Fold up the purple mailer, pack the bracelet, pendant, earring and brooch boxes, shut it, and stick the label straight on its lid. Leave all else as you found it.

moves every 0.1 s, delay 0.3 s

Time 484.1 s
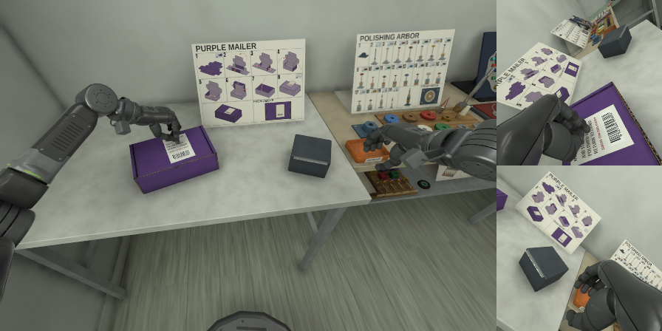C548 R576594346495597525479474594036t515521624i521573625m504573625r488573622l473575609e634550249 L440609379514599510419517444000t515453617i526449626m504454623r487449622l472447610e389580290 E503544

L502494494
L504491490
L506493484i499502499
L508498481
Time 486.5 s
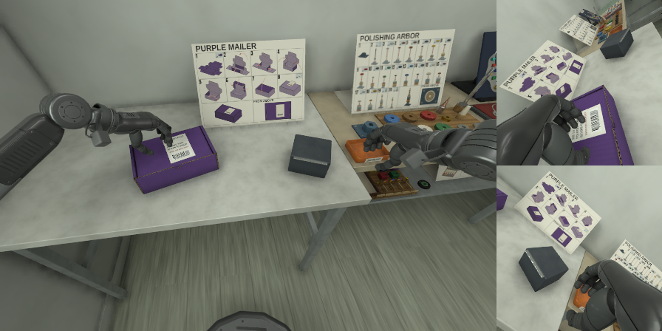C548 R576594346495597525479474594036t515521624i521573625m504573625r488573622l473575609e634549249 L430602362512599512431517430039t511481623i523428626m503428626r488428622l472426609e371572269 E503544

L453494472500482500500t501499500
L453494472500482500500t501499500m500500499
L453495472499482500500
L453495472499482500500t501500501
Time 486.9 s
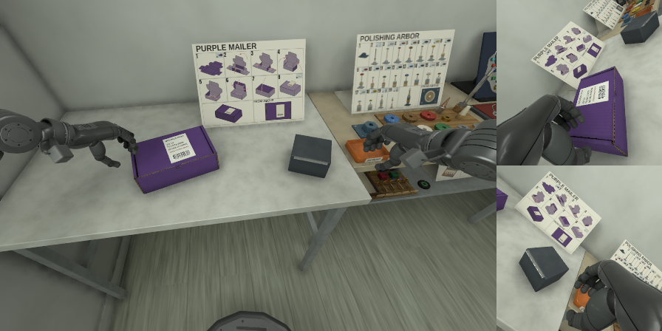C548 R576594346495597525479474594036t515521624i521573625m504573625r488573622l473575609e634549250 L410600350509598516452518414038t513480624i522427626m503428626r488427622l472425609e362556249 E503544

L454494474500482500500e507456467
L456494475500483500500e509464472
L459495476500484500500e509472474
L468496481499487501500e508479482
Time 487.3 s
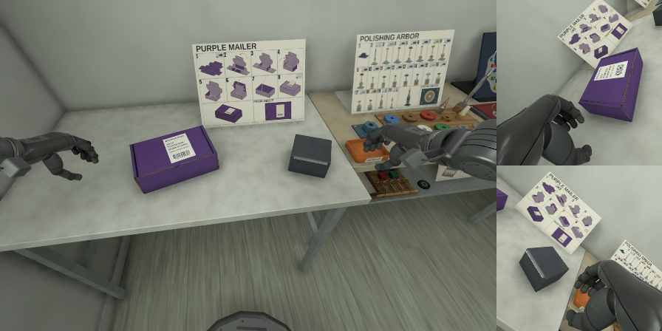C548 R576594346495597525479474594036t515521624i521573625m504573625r488573622l473575609e634549250 L390598339505598517476518404037t514479624i521427626m504428625r488427622l472425609e363534233 E503544

L477498486499491501500e506486489
L487499493
L495499498500498500500
L500499501
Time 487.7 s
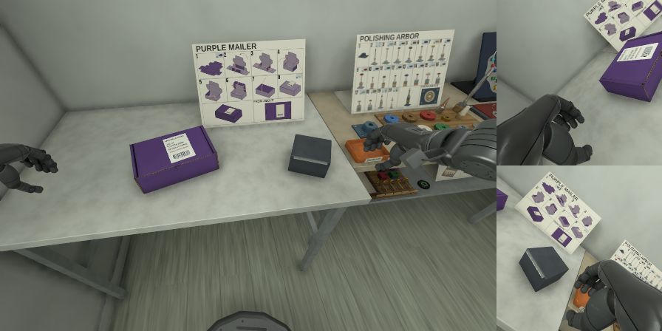C548 R576593346495597525479474594036t515521624i521573625m504573625r488573622l473575609e634549250 L374596330501598518497518402037t514479625i521427626m504428625r488427622l472425609e366524225 E503544

hold
hold
hold
hold
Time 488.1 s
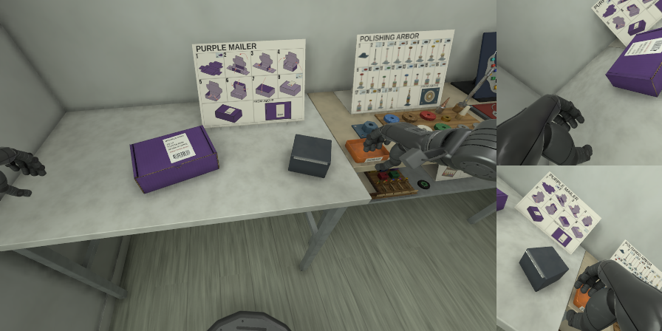C548 R576594346495597525479474594036t515521624i521573625m504573625r488573622l473575609e634549250 L372596328500598518500518402037t514479625i521427626m504428625r488427622l472425609e366523224 E503544

hold
hold
hold
hold
